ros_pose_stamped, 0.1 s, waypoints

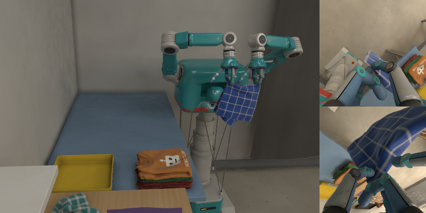R 444 -70 372, 35 1 -94, 94 1 35, 2, tips 0 -4 121, -17 0 79, 0 11 124, -98 0 106. L 447 77 369, 34 1 -94, 94 1 34, 0, tips 0 5 121, -17 0 79, 0 -8 122, -98 0 106. Base. Camera 1679 -673 786, -90 19 -38, 19 98 4
right_pose: {position: {x: 0.4444, y: -0.0705, z: 0.3718}, orientation: {x: 0.693, y: 0.699, z: 0.127, w: 0.123}}
right_gripper: {position: 0.0020}
right_thumb: {thumb_x: 0.0000, thumb_y: -0.0044, thumb_z: 0.1209}
right_index: {index_x: -0.0173, index_y: 0.0000, index_z: 0.0789}
right_middle: {middle_x: 0.0000, middle_y: 0.0110, middle_z: 0.1239}
right_ring: {ring_x: -0.0981, ring_y: 0.0000, ring_z: 0.1064}
left_pose: {position: {x: 0.4469, y: 0.0767, z: 0.3687}, orientation: {x: 0.692, y: 0.701, z: 0.124, w: 0.122}}
left_gripper: {position: 0.0000}
left_thumb: {thumb_x: 0.0000, thumb_y: 0.0049, thumb_z: 0.1208}
left_index: {index_x: -0.0171, index_y: 0.0000, index_z: 0.0793}
left_middle: {middle_x: 0.0000, middle_y: -0.0079, middle_z: 0.1218}
left_ring: {ring_x: -0.0983, ring_y: 0.0000, ring_z: 0.1061}
base: {forward: 0.0000, left: 0.0000, turn_left: 0.000}

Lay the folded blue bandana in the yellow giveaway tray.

right_pose: {position: {x: 0.4458, y: -0.0706, z: 0.3714}, orientation: {x: 0.693, y: 0.699, z: 0.126, w: 0.123}}
right_gripper: {position: 0.0000}
right_thumb: {thumb_x: 0.0000, thumb_y: 0.0011, thumb_z: 0.1175}
right_index: {index_x: -0.0173, index_y: 0.0000, index_z: 0.0795}
right_middle: {middle_x: 0.0000, middle_y: 0.0025, middle_z: 0.1199}
right_ring: {ring_x: -0.0978, ring_y: 0.0000, ring_z: 0.1064}
left_pose: {position: {x: 0.4484, y: 0.0770, z: 0.3677}, orientation: {x: 0.695, y: 0.698, z: 0.122, w: 0.121}}
left_thumb: {thumb_x: 0.0000, thumb_y: 0.0008, thumb_z: 0.1184}
left_index: {index_x: -0.0173, index_y: 0.0000, index_z: 0.0795}
left_middle: {middle_x: 0.0000, middle_y: 0.0000, middle_z: 0.1175}
base: {forward: 0.0020, left: -0.0003, turn_left: 0.037}
